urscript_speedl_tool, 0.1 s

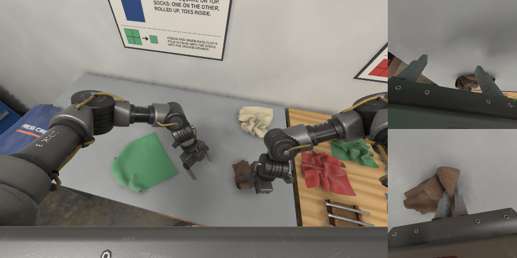R 250 697 211, 0 100 2, 1 2 -100, 11. L 36 683 278, 38 87 -33, 67 -1 74, 100. Base. Head 0 54. Camera 1561, 0 81 58, 100 0 0

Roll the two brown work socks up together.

speedl(in_tool([-0.007, -0.025, -0.057, -0.32, -0.03, -0.19]), a=5) # right
rq_move(243) # right
speedl(in_tool([0.000, 0.000, 0.000, 0.00, 0.00, 0.00]), a=5) # left
rq_move(24) # left
set_base([0.000, 0.000, 0.00])
set_head([0.00, 0.00])
